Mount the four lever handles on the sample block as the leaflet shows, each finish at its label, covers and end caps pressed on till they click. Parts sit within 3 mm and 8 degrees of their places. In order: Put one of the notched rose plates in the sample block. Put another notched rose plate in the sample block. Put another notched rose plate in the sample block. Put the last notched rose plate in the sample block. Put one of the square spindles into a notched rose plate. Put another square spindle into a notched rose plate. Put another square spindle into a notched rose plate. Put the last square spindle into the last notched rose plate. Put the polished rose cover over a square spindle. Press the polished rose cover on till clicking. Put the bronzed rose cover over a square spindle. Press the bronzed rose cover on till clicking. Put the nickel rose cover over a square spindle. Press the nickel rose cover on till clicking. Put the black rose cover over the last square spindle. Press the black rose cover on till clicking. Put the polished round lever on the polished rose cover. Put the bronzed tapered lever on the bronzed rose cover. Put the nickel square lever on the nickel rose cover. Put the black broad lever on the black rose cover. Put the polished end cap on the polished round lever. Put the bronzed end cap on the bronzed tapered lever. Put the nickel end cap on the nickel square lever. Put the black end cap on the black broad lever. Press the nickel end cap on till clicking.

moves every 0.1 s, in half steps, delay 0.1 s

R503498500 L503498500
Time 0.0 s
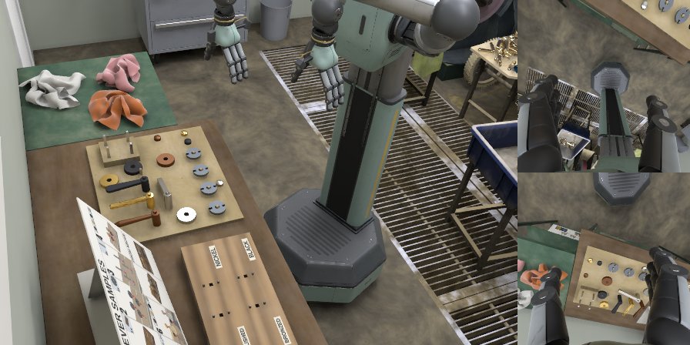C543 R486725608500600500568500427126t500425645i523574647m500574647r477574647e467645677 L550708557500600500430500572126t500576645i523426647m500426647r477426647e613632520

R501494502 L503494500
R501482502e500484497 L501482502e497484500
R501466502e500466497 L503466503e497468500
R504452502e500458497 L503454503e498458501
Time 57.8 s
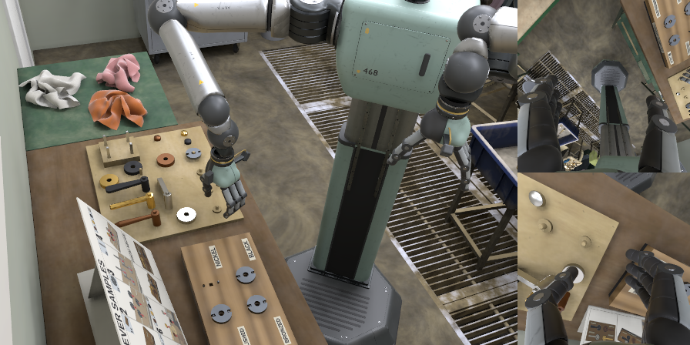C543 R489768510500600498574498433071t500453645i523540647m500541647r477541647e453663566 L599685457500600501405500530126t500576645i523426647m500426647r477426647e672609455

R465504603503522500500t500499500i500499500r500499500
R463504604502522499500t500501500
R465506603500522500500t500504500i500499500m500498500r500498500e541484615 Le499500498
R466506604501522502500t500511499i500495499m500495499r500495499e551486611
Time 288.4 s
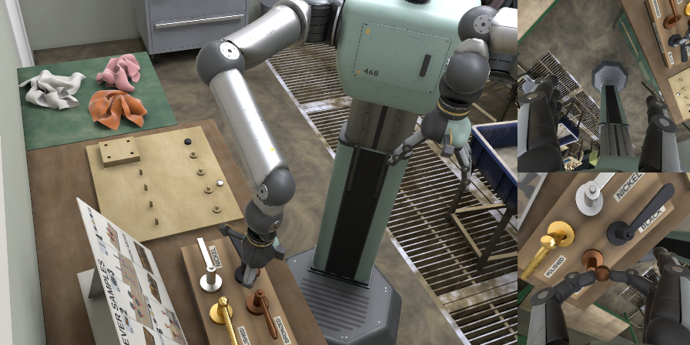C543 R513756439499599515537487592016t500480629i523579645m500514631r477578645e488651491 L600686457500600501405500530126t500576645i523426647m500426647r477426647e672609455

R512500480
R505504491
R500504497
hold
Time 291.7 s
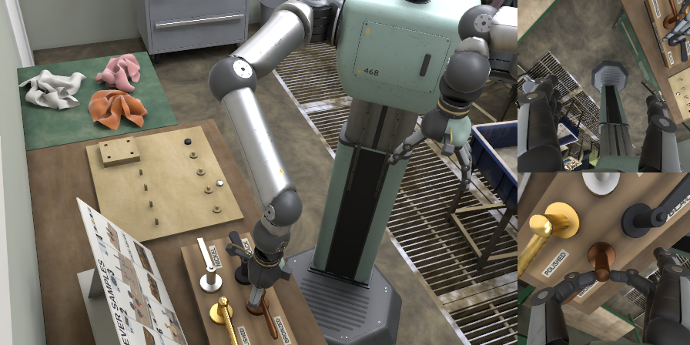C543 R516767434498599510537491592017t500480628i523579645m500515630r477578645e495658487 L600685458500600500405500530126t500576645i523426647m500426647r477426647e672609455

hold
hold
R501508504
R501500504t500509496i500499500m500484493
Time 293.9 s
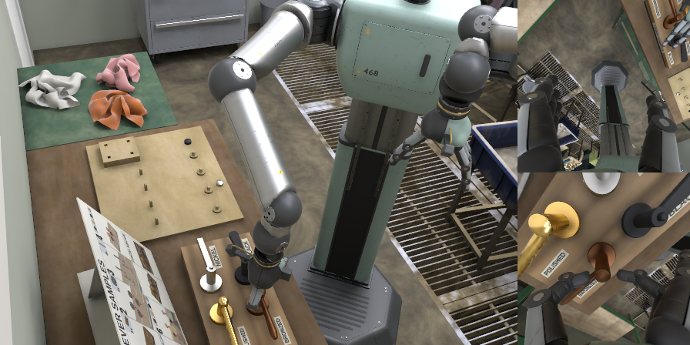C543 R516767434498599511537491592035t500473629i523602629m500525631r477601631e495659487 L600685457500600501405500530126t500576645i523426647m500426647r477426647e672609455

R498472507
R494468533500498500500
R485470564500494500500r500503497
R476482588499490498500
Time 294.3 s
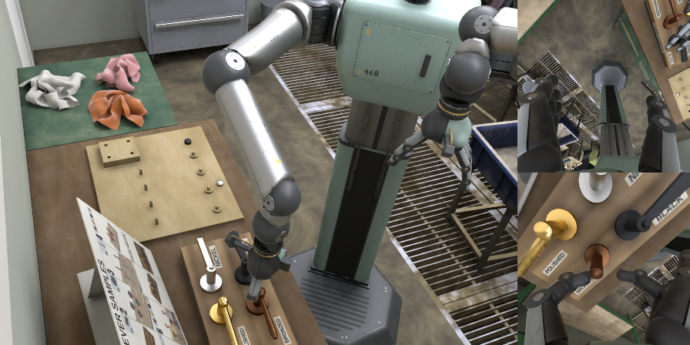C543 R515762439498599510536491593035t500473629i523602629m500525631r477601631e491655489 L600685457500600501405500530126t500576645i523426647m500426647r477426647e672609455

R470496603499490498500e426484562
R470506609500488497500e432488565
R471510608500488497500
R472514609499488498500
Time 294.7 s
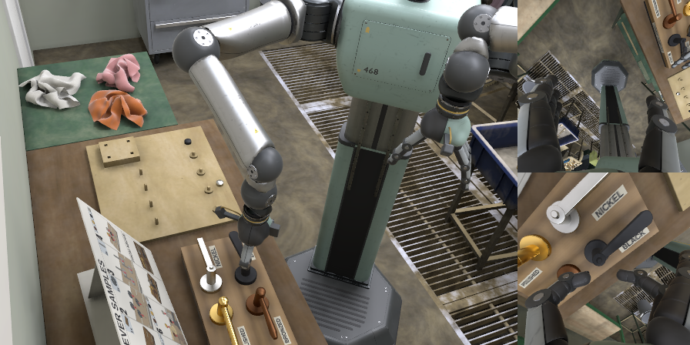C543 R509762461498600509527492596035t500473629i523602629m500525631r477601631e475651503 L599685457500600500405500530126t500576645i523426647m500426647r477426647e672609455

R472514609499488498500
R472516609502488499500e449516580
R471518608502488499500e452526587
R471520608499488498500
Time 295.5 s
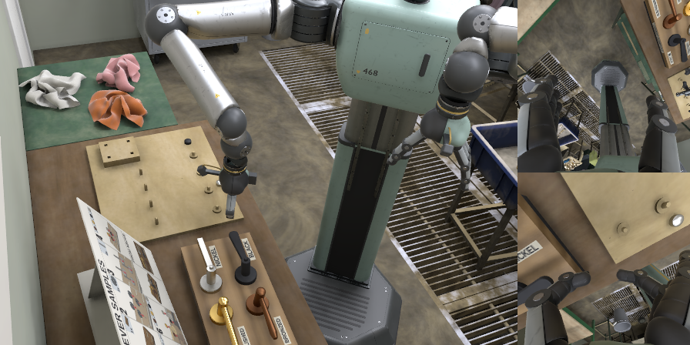C543 R497770508499600507509493599035t500473629i523602629m500525631r477601631e454660544 L599685457500600500405500530126t500576645i523426647m500426647r477426647e672609455

R473526607499488498500e498518625
R474528608500488500500e505512627
R475528602500488500500
R478526587500490500500
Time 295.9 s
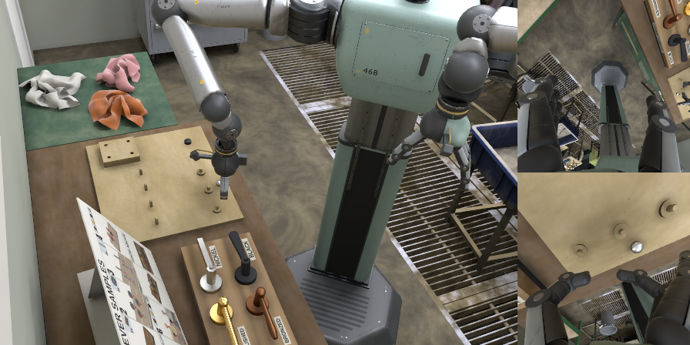C543 R491777531500600506500494600035t500473629i523602629m500525631r477601631e453663572 L599685457500600501405500530126t500576645i523426647m500426647r477426647e672609455

R485520564500494500500
R490516542
R494514525
R498510514
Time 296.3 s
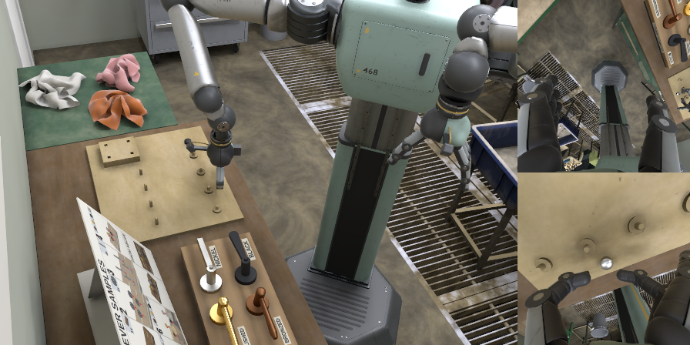C543 R487781543500600506496494600035t500473629i523602629m500525631r477601631e457662587 L599685457500600500405500530126t500576645i523426647m500426647r477426647e672610455

R501504507
hold
hold
hold
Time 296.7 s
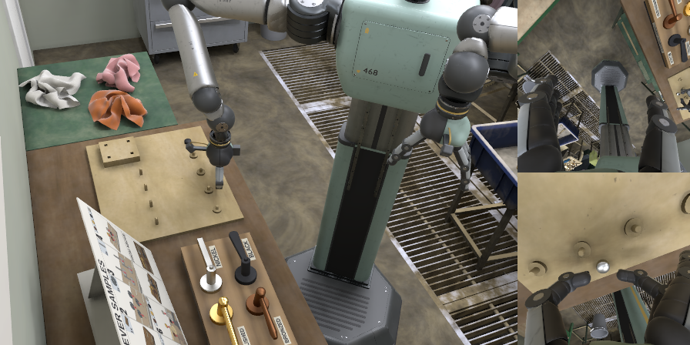C543 R487782545500600506496494600035t500473629i523602629m500525631r477601631e457661588 L599685457500600501405500530126t500576645i523426647m500426647r477426647e672610455

R503500500
hold
hold
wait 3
R507508505498498501500
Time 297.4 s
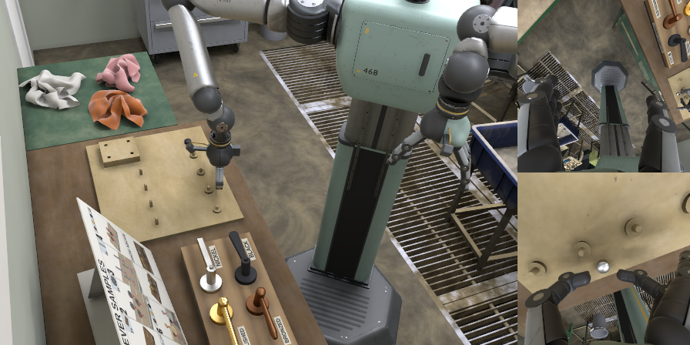C543 R487783545500600506496494600035t500473629i523602629m500525631r477601631e457662588 L599685457500600500405500530126t500576645i523426647m500426647r477426647e672609455

R508520507
R505522506
R503518503
R503514500
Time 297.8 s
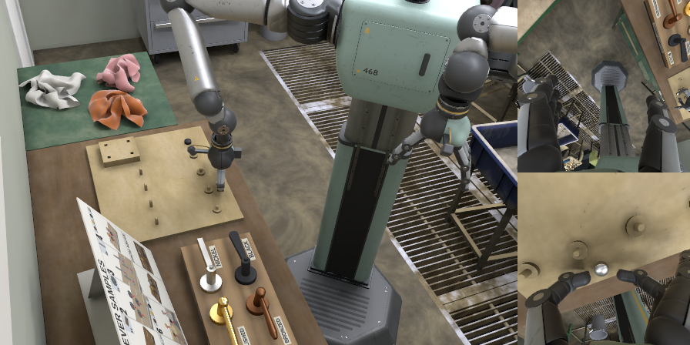C543 R488786545499600506495494600035t500473629i523602629m500525631r477601631e456662586 L599685457500600500405500530126t500576645i523426647m500426647r477426647e672609455

R501510502
R501504502
hold
hold
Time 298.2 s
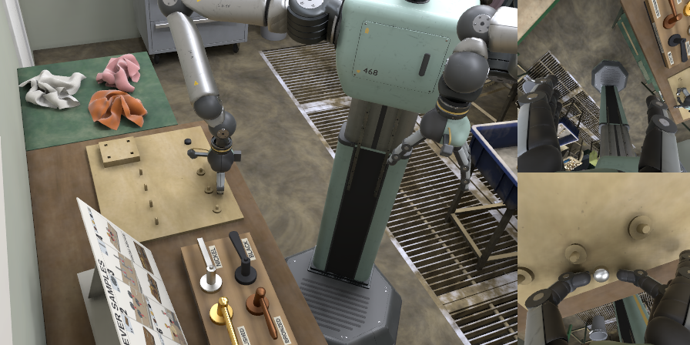C543 R488789545500600505495495600035t500473629i523602629m500525631r477601631e456663584 L599685457500600500405500530126t500576645i523426647m500426647r477426647e672609455

Rt500503500m500496500r500502498
Rt500505500m500495500
Rm500495500
Rt500504500m500495500
Rm500495500
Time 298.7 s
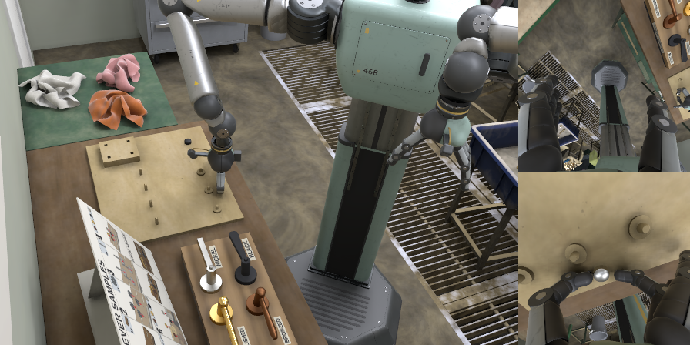C543 R488789545500600505495495600027t500476629i523602629m500521631r477600632e456663584 L599685457500600500405500530126t500576645i523426647m500426647r477426647e672609455

Rt500503500m500495500
Rt500503500m500495500
Rt500501500m500495500
Rt500501499i500500501m500496498
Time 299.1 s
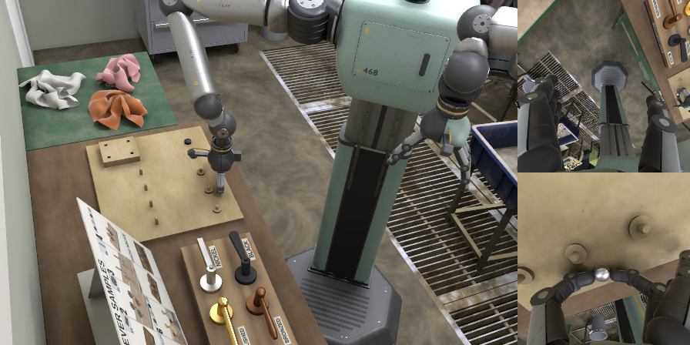C543 R488789545499600505495495600019t500479629i523602629m500516631r477600632e456663584 L599685457500600500405500530126t500576645i523426647m500426647r477426647e672609455

Rt500506496i500496504m500489493r500499500
Rt500511493i500494505m500483488r500497503
Rt500512493i500492507m500482488r500494504
Rt500513494i500493505m500481490r500495504
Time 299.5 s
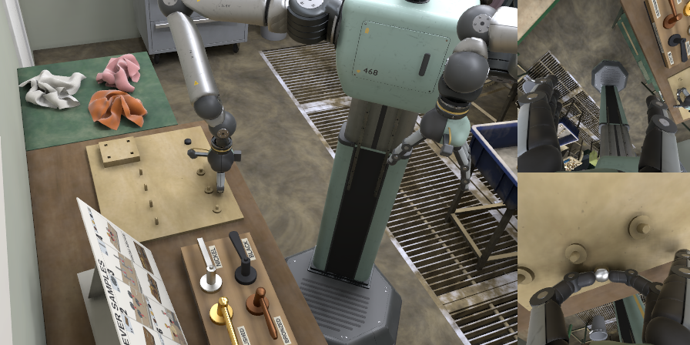C543 R488789545500600505495495600016t500480628i523598633m500514630r477596635e456663584 L599685457500600500405500530126t500576645i523426647m500426647r477426647e672609455

Ri500494505r500494504
Ri500493505m500481489r500493504
Ri500493504r500495503
Ri500496503r500494503
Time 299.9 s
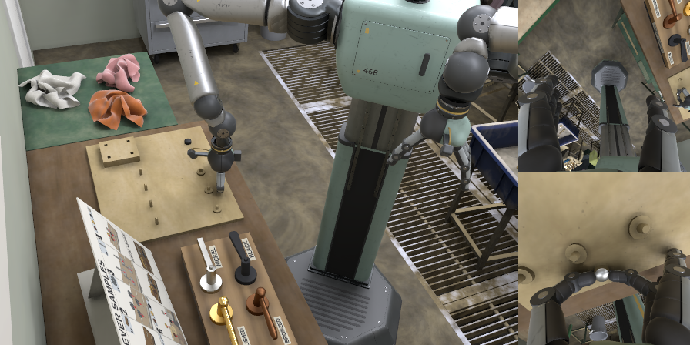C543 R488789545499600505495495600016t500480629i523591639m500514630r477588640e456663584 L599685457500600500405500530126t500576645i523426647m500426647r477426647e672609455

Ri500496503r500493504
R503498500i500495503
R503492500i500499500r500495503
R502482496
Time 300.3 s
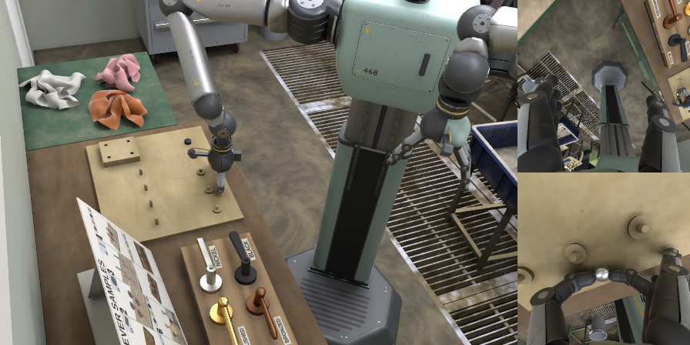C543 R488788546499600506495494600016t500480629i523588640m500514630r477582644e456663584 L599685457500600500405500530126t500576645i523426647m500426647r477426647e672609455

R501470476499502498500i500497501
R502462452499504498500i500494503
R502458426499508498500
R502456406497512500500i500494503r500500499
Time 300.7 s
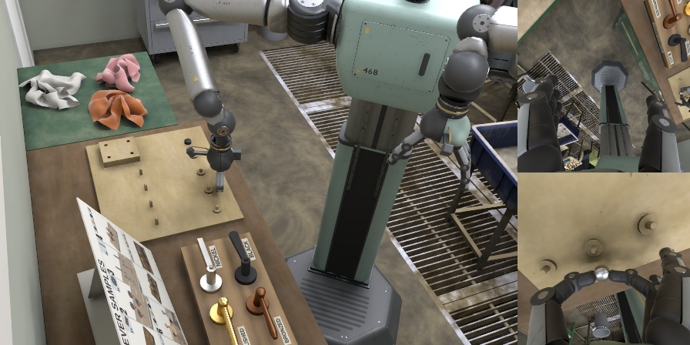C543 R488782538500600505497495600016t500480629i523584642m500514630r477579645e456663584 L599685458500600500405500530126t500576645i523426647m500426647r477426647e672609455

R501458399497514500500
R502460401497514500500i500496502
R502462401496514498500r500499501
R502464401496514498500
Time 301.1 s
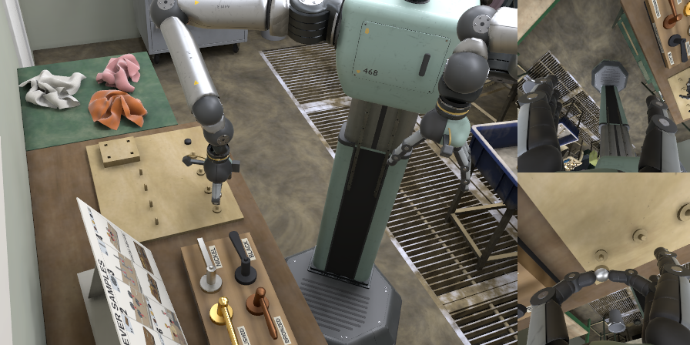C543 R487773516501600502508497600016t500480629i523579645m500514630r477579644e453664570 L599685457500600501405500530126t500576645i523426647m500426647r477426647e672609455

R501464399496514498500
R501466399497514500500
R503466398497514500500
R503466398496512498500
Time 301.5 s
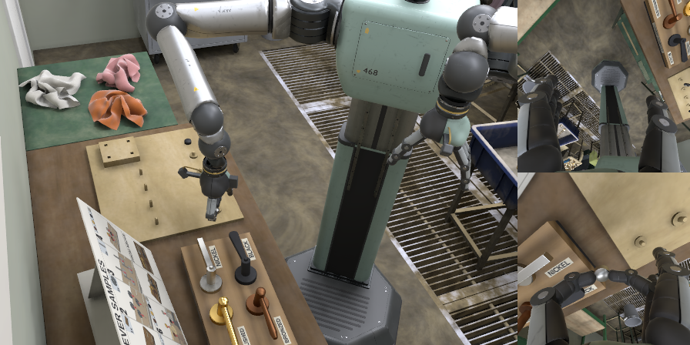C543 R487766494503600500518499598016t500480629i523578645m500514630r477578645e453664554 L599685457500600500405500530126t500576645i523426647m500426647r477426647e672609455

R503468398497514497500
R501470399496514498500
R503472398496514498500e523490423
R501476402497514500500e529488418
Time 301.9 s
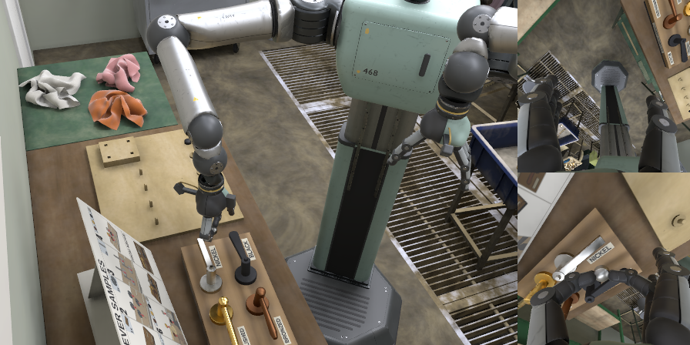C543 R486759471505600497529501596016t500480629i523578645m500514630r477578646e456663538 L599685457500600500405500530126t500576645i523426647m500426647r477426647e672609455

R500480418497510500500
R502490439497508500500
R503496459
R503498475
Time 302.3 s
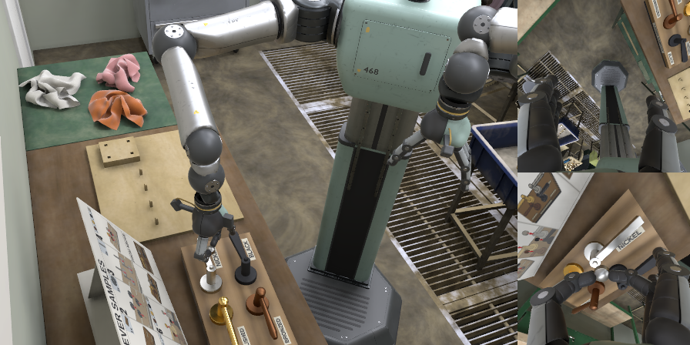C543 R486756454505600496536502593016t500480629i523578645m500514630r477578646e461661524 L600686457500600501405500530126t500576645i523426647m500426647r477426647e672609454

R501500489
R500502497
hold
hold
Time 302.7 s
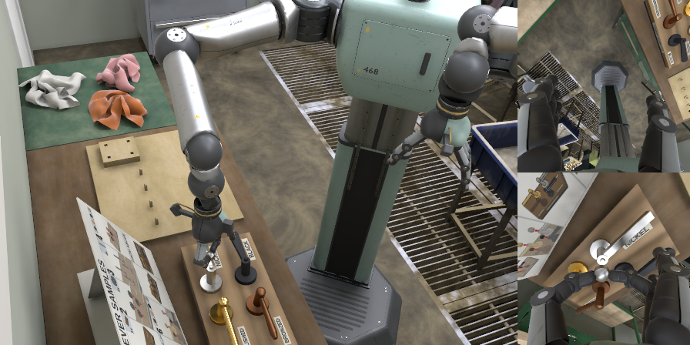C543 R486757451505600496536502593016t500480629i523578645m500514630r477578646e463662521 L599685457500600500405500530126t500576645i523426647m500426647r477426647e672609454

R503498500
hold
R501498502
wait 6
R505516503496500501500
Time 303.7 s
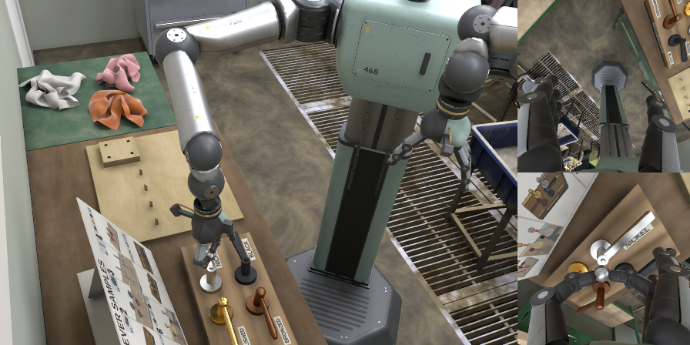C543 R486757451505600495536503593016t500480629i523578645m500514630r477578646e463662521 L599685457500600500405500530126t500576645i523426647m500426647r477426647e672609454

R509532505494502502500
R508534504497502503500
R504526499
R502518499
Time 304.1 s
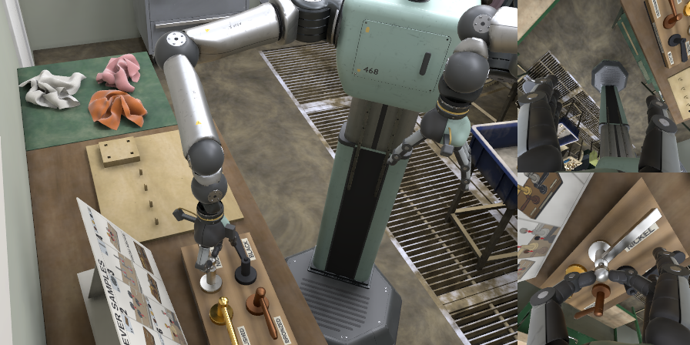C543 R487763451504600493537505593016t500480629i523578645m500514630r477578646e463665521 L599685457500600500405500530126t500576645i523426647m500426647r477426647e672609454

R503510500
R503506500
R501504502
R503504503t500513493r500500499
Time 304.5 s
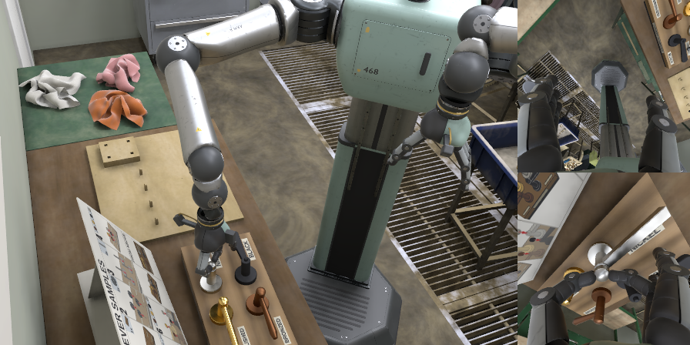C543 R487766451504600493537505593016t500480629i523578645m500514630r477579645e464666520 L599685457500600500405500530126t500576645i523426647m500426647r477426647e672609454

hold
Rr500498501
hold
hold
R501506502
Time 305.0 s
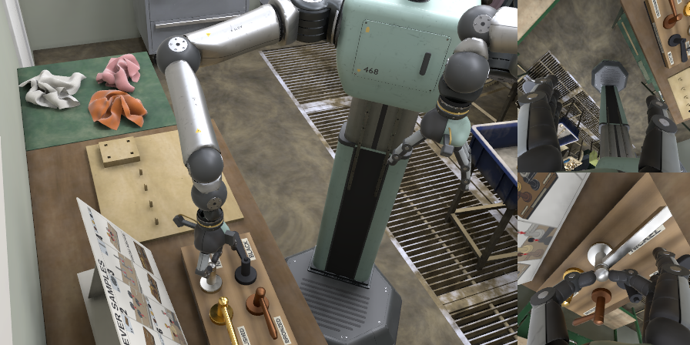C543 R487766451504600493537505593016t500480629i523578645m500514631r477581644e464666520 L599685457500600500405500530126t500576645i523426647m500426647r477426647e672609454

R501510502
R503514503
R503518503
hold
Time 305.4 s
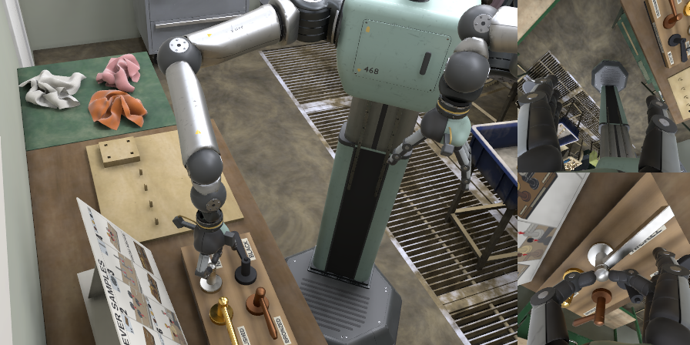C543 R487767450505600494537504593016t500481629i523578645m500514630r477583643e464667519 L600685457500600500405500530126t500576645i523426647m500426647r477426647e672609454

Rt500512493r500496502
hold
hold
R502508506
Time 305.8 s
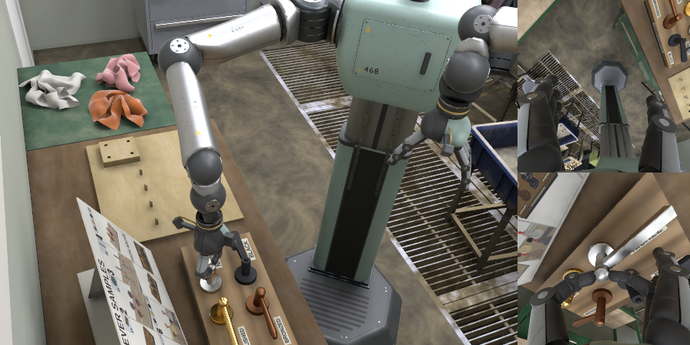C543 R487767450505600494537504593016t500480629i523578645m500514630r477584642e464667519 L600685457500600500405500530126t500576645i523426647m500426647r477426647e672609454

R502502509t500509495m500485492r500496502
R502500506t500503499m500494498r500499500
Rt500499500m500499500r500502499
Rm500501500
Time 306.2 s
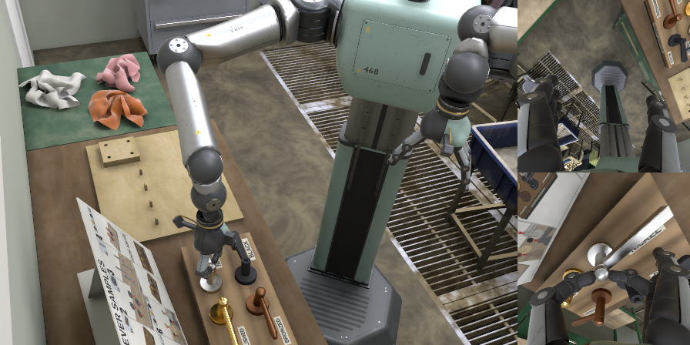C543 R487767450504600494537504593016t500480629i523578645m500514631r477583643e464667519 L599685457500600501405500530126t500576645i523426647m500426647r477426647e672609454

Rt500499500r500501500
Rt500499500m500501500
Rt500497500m500502500
Rt500492501i500508496m500508499r500504497
Rt500492500i500514492m500512499r500510493
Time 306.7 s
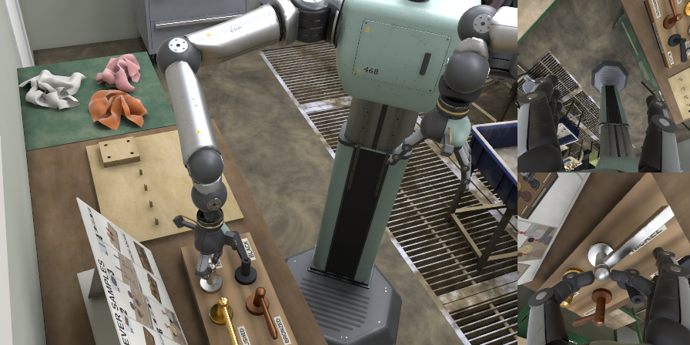C543 R487767450504600493537505593021t500478629i523578645m500516631r477584642e464667520 L599685457500600500405500530126t500576645i523426647m500426647r477426647e672609454

Rt500495500i500516491m500508500r500513492
Rt500499500i500513491r500515490
Rt500501500i500511491r500514489
Ri500504496r500507494
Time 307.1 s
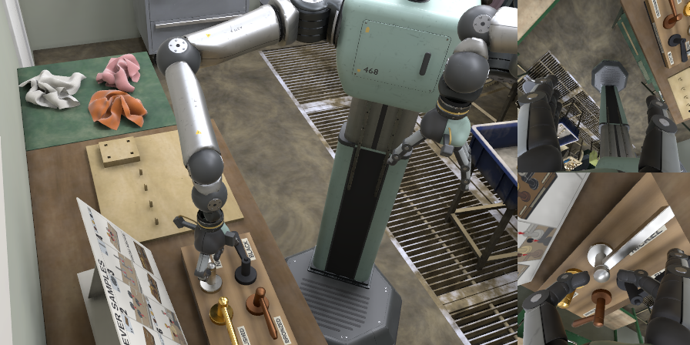C543 R487767451504600493536505593037t500472629i523595636m500526630r477597634e464667520 L599685457500600501405500530126t500576645i523426647m500426647r477426647e672609454

Ri500507494r500502498
Rm500499500
hold
hold
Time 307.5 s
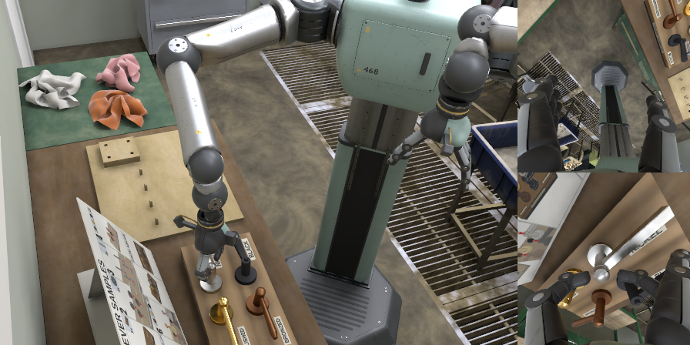C543 R487767451503600493537505593036t500473629i523598633m500526631r477603629e464667520 L599685457500600500405500530126t500576645i523426647m500426647r477426647e672609454

Ri500504497
hold
R504498502i500502498
hold
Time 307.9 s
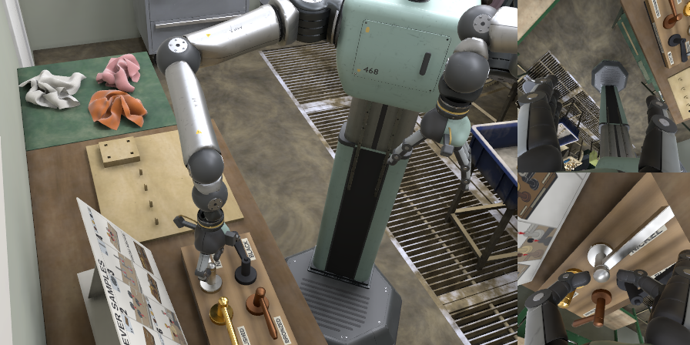C543 R487767451503600493537505593035t500473629i523602629m500525630r477603629e464667520 L599685457500600500405500530126t500576645i523426647m500426647r477426647e672609454

hold
hold
R501484502
R499472506
R495474532
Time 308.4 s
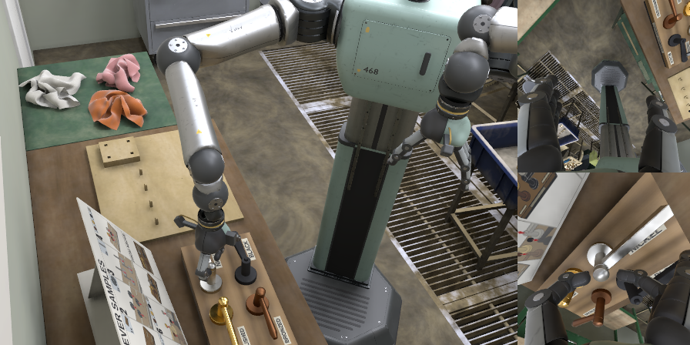C543 R487766451504600493537505593035t500473629i523603629m500525630r477603629e464666520 L599685457500600501405500530126t500576645i523426647m500426647r477426647e672609454

R490484564
R482494589503500500500
R479500602
R480504606503500500500e472490584
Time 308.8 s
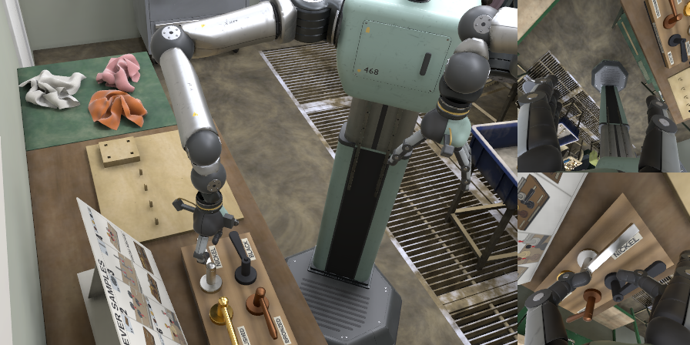C543 R485762462503600493537505593035t500473629i523603629m500525630r477603629e458664531 L600685457500600501405500530126t500576645i523426647m500426647r477426647e672609454

R481506605503500500500
R480506603503500500500
R480508606504500499500
R481510605504498499500
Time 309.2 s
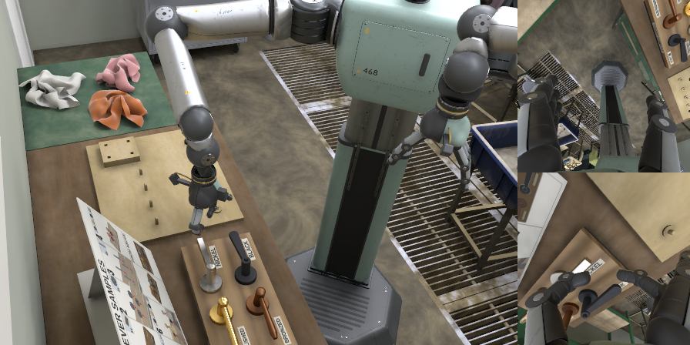C543 R480764485503600495537504593035t500473629i523603629m500525630r477603629e453663551 L599685457500600501405500530126t500576645i523426647m500426647r477426647e672609455

R481510607504498502500
R481510605504500502500
R480512606
R481512605503500500500
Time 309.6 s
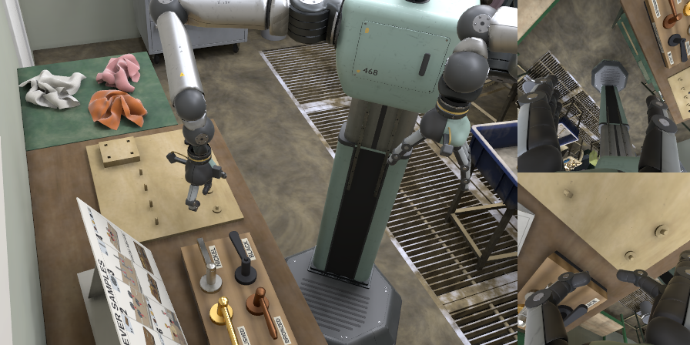C543 R476767508503600498536501593035t500473629i523603629m500525630r477603629e453662572 L599685457500600501405500530126t500576645i523426647m500426647r477426647e672609455

R481510605503500500500
R480512606503500500500
R480512606503500500500e532486585 Le497500500
R481512605504500502500e536488584
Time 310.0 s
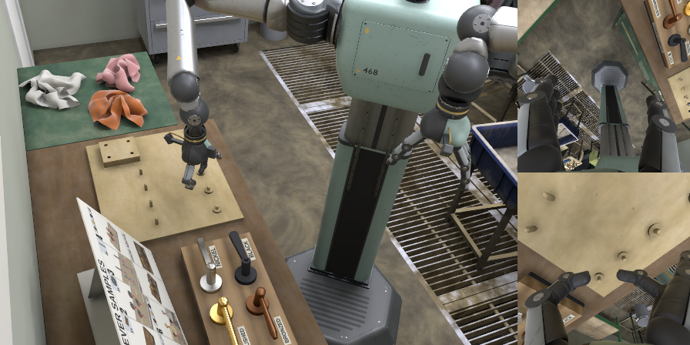C543 R472770531503600499536500593035t500473629i523603629m500525630r477603629e458658593 L599685457500600501405500530126t500576645i523426647m500426647r477426647e672609455

R481514605504500502500
R481514605
R480514606503500500500
R480514603503500500500e541478554
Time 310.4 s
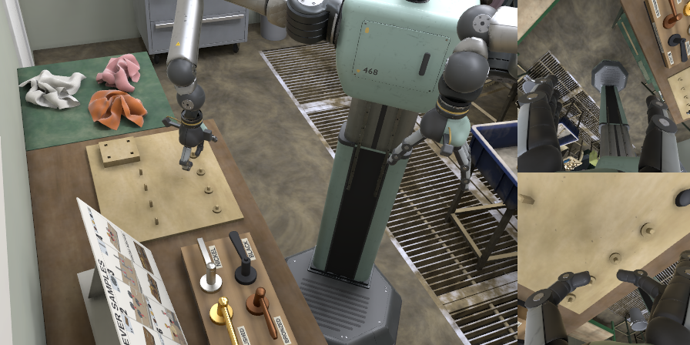C543 R467773554502600502536498593035t500473629i523603629m500525630r477603629e467654610 L599685457500600501405500530126t500576645i523426647m500426647r477426647e672609455

R481518607504500499500e541480551
R482518602503500500500e537482540
R482518602504500502500e532484533
R487516582
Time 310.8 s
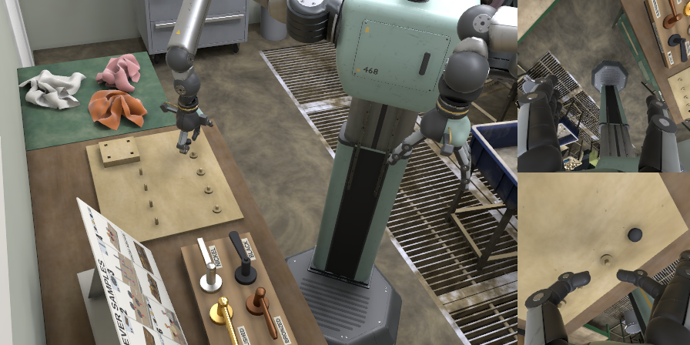C543 R463777576503600504536496593035t500473629i523603629m500525630r477603629e476649621 L599685457500600500405500530126t500576645i523426647m500426647r477426647e672610455

R489514563
R494514543
R496508527
R500506513
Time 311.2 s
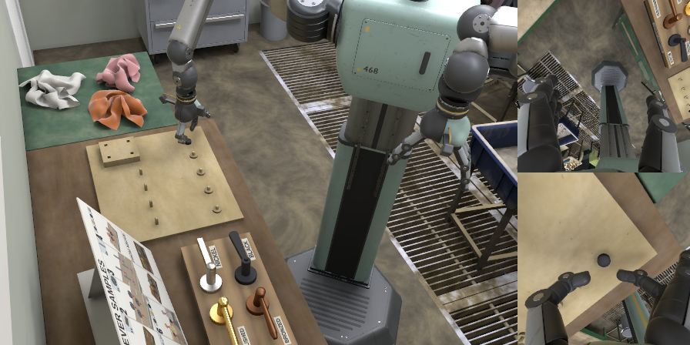C543 R460781591502600505536495593035t500473629i523603629m500525630r477603629e480647624 L599685457500600500405500530126t500576645i523426647m500426647r477426647e672609454

R501504507
hold
hold
hold
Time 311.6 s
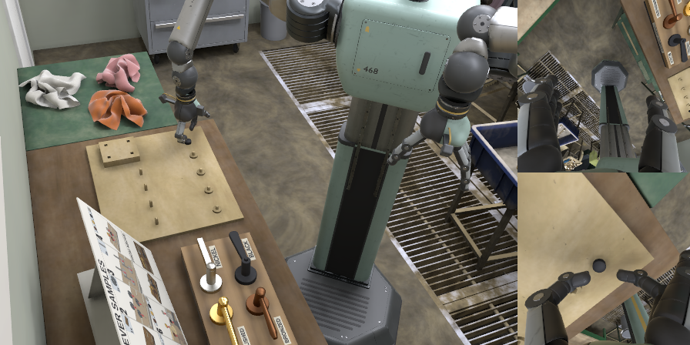C543 R460782592502600505536495593035t500473629i523603629m500525630r477603629e480647624 L599685457500600500405500530126t500576645i523426647m500426647r477426647e672609454

hold
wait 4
R503512497
R503526495e486520488
R502526496e490522490
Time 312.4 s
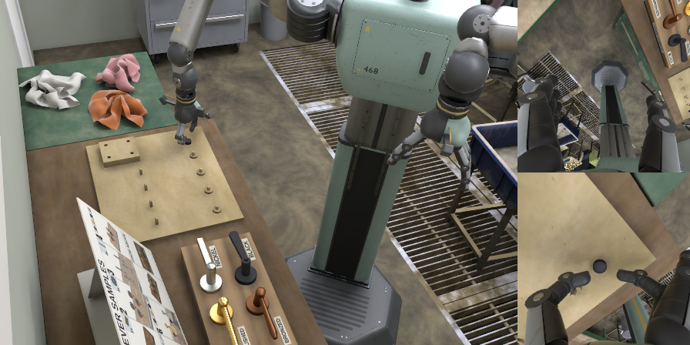C543 R460784592502600505536495593035t500473629i523603629m500525630r477603629e479648624 L599685457500600500405500530126t500576645i523426647m500426647r477426647e672609454

R503520500
R504512502
R504506502
R501504502
